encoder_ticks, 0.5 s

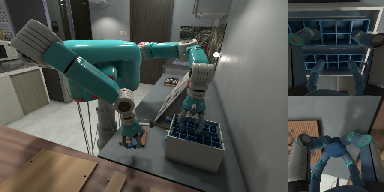R joints 107 29 -118 91 -59 38 -29, 458 -45 68, 0 21 -98, 2 -98 -21, 27, tips 0 -19 121, 19 0 121, 0 22 122, -22 0 122. L joints 95 35 -90 64 -75 81 -55, 569 149 159, -1 0 -100, -18 -98 1, 67, tips 0 40 123, 41 0 123, 0 -40 123, -40 0 123. Torso joints 453. Base. Camera 856 -293 504, -74 53 -42, 57 82 4
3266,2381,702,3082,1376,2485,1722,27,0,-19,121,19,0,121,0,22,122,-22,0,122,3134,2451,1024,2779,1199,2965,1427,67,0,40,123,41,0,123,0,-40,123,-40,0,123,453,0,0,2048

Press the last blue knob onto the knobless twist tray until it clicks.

3162,2512,716,3211,1311,2097,1623,12,0,-2,111,-7,1,105,-1,-8,103,9,1,102,3134,2453,1025,2780,1200,2966,1426,68,0,41,123,40,0,123,0,-41,123,-41,0,123,452,0,0,2048
